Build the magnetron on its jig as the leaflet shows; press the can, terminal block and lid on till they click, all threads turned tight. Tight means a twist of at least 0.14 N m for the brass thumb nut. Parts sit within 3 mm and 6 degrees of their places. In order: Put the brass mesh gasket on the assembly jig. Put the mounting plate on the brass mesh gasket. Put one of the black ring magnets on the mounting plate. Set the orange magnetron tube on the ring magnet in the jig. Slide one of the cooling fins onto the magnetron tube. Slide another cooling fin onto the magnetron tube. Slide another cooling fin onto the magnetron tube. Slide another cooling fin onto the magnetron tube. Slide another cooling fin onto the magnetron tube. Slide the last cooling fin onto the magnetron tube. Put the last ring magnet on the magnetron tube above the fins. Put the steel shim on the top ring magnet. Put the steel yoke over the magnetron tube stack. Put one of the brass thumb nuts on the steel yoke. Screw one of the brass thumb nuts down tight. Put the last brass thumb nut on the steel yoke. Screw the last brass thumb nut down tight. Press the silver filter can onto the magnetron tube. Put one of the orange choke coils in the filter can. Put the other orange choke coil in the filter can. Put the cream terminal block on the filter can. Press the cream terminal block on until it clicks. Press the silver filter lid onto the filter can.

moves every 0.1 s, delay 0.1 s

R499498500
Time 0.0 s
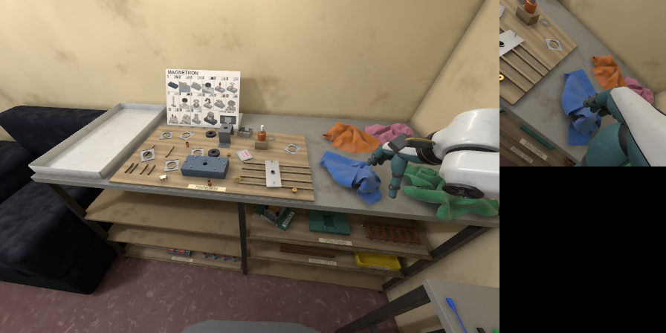C542 R591589344500600500504500600096t515488623i521606624m504606625r487607622l472604602e619514248 E502539

R499496499
R498490499e501494498
R498482499e500484498
R498474499e498475499
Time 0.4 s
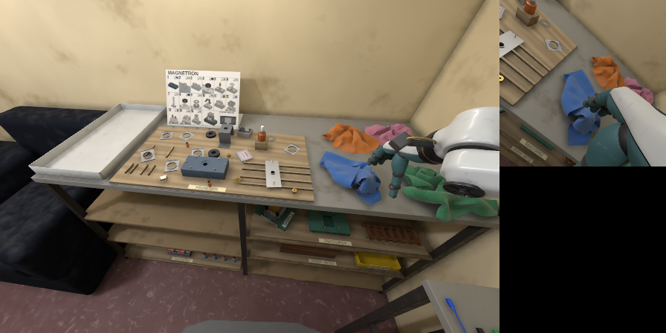C542 R591588345500600500503500600096t515488623i521606624m504606625r487607622l472604602e619512248 E502539

R498471499e497473498
R499475500e498476499
R499480500e500480500
R499481500e501481500
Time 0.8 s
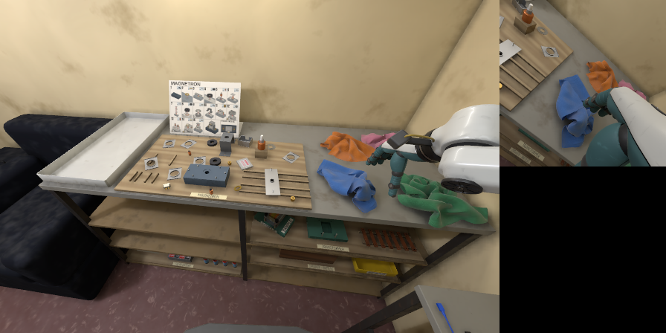C540 R591587347500600500503500600096t515488623i521606624m504606625r487607622l472604602e617510251 E502539

R499478500e500479500
R499478500e500479500
R498479500e501480501
R498480500e501480501
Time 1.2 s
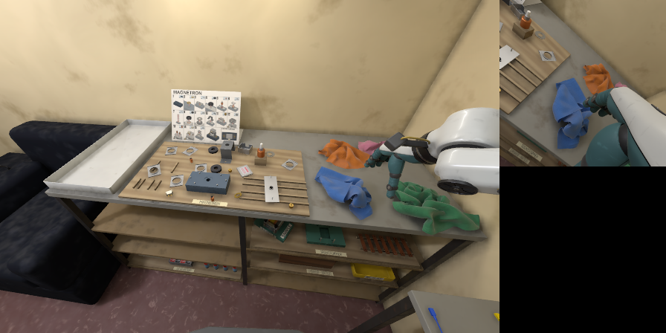C540 R591588349500600500503500600096t515488623i521606624m504606625r487607622l472604602e616509253 E502539

R498479500e501480501
R499480500e502481501
R499484500e504484502
R499491500
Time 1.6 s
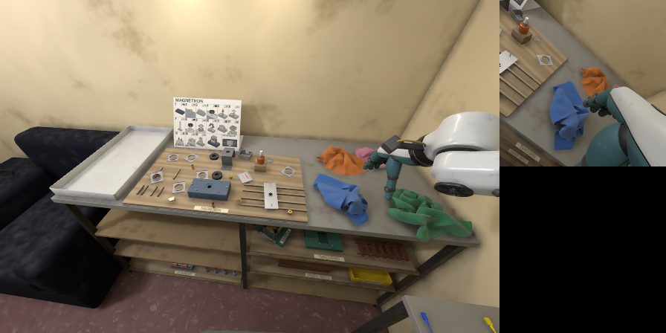C539 R591590350500600500503500600096t515488623i521606624m504606625r487607622l472604602e616510254 E502539

hold
hold
hold
hold
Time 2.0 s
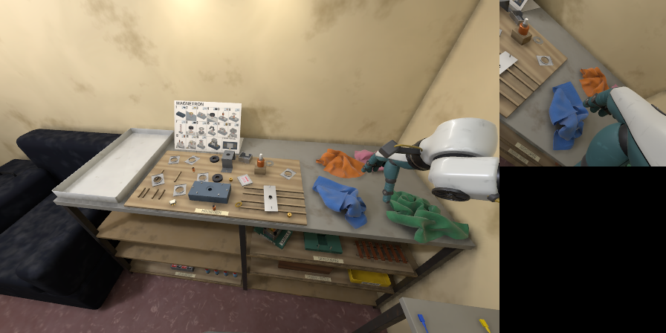C539 R591591350500600500504500600096t515488623i521606624m504606625r487607622l472604602e616510255 E502539

hold
B500500502
B501502510
B503506523
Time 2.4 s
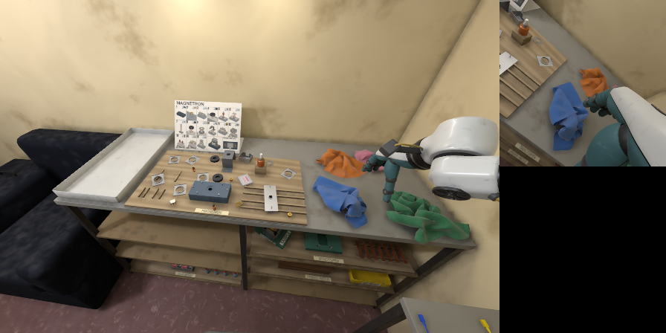C539 R591591350500600500504500600096t515488623i521606624m504606625r487607622l472604602e616510255 E502539

B504509536
B505511548
B506514559
B507516567
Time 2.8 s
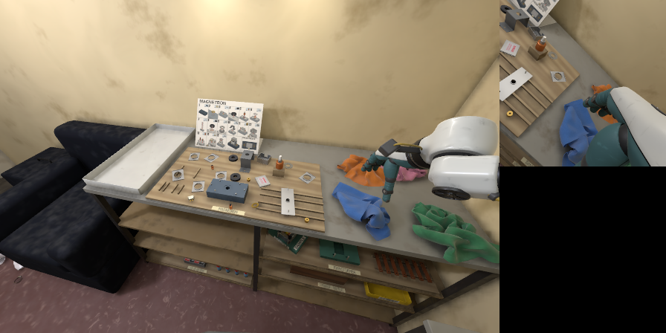C539 R591591350500600500503500600096t515488623i521606624m504606625r487607622l472604602e615510255 E502539

B507518573
B507518575
B507518575
B507517573
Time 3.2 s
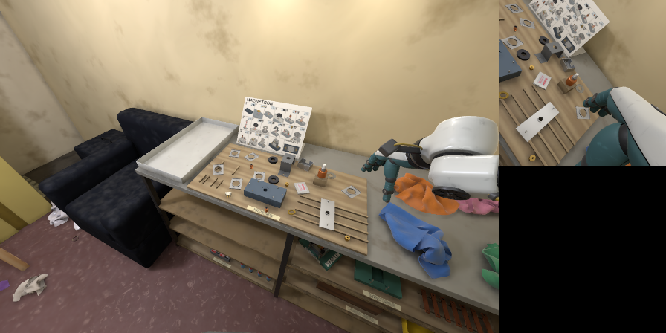C539 R591591350500600500503500600096t515488623i521606624m504606625r487607622l472604602e616510255 E502539

B507516568
B506515561
B505513552
B504509540
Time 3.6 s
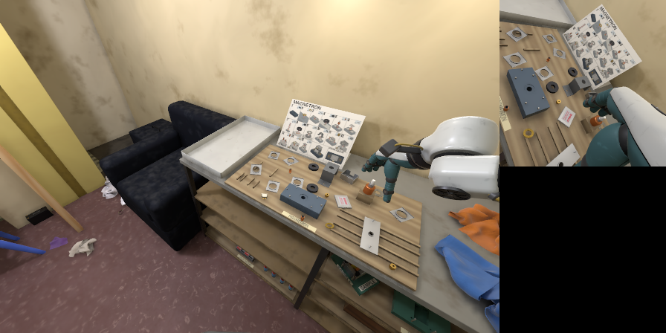C539 R592591350500600500504500600096t515488623i521606624m504606625r487607622l472604602e616510254 E502539

B503506526
B501503513
hold
hold
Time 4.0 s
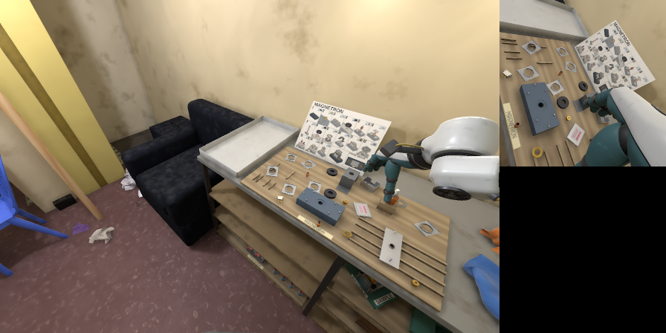C539 R592591350500600500504500600096t515488623i521606624m504606625r487607622l472604602e617511254 E502539

hold
hold
hold
hold
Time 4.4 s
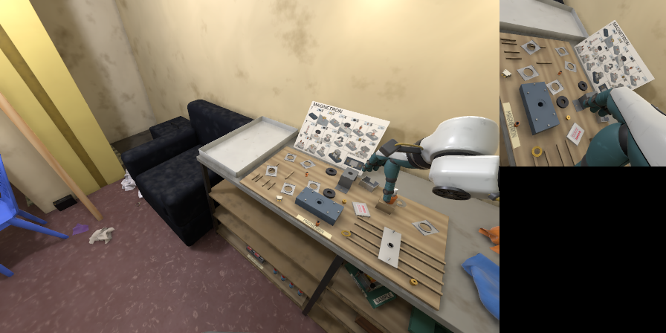C539 R591591350500600500504500600096t515488623i521606624m504606625r487607622l472604602e616510255 E502539

Ri499500500m500490500r500497501
Ri497500500m500466493r500476499l501488505
Ri495500500m501445471r501442481l505457504
Ri495500500m502450457r502439455l507437481
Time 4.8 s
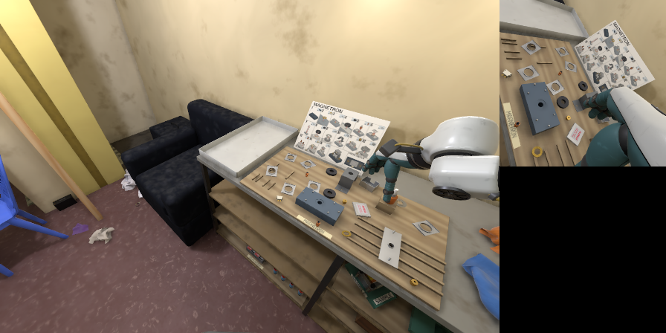C539 R591591350500600500503500600086t515488623i518605624m504572618r487579620l473589608e616510255 E502539

Rm502471461r502460450l506449455
Rm501491478l502477457
Rm501498492r501499488l500497475
Rm500500494r501500497l500500494
